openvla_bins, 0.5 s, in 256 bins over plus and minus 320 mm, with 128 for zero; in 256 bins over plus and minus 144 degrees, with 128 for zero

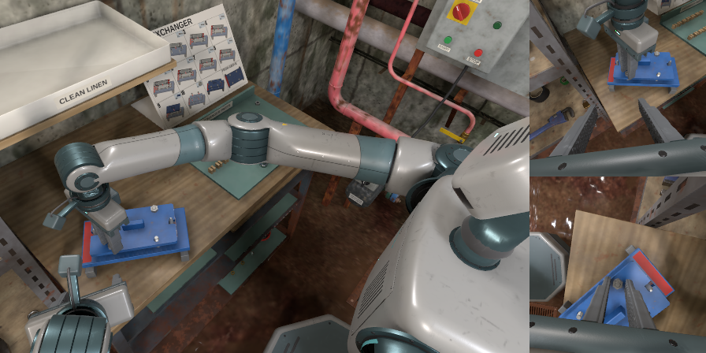R -354 153 823, -11 65 75, -81 -50 31, 27. L -310 205 640, -36 4 93, 89 -27 36, 76. Base. Camera 848, 11 -65 -75

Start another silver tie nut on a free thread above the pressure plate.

134 117 123 129 121 120 53 128 128 128 128 128 128 151 128 128 128
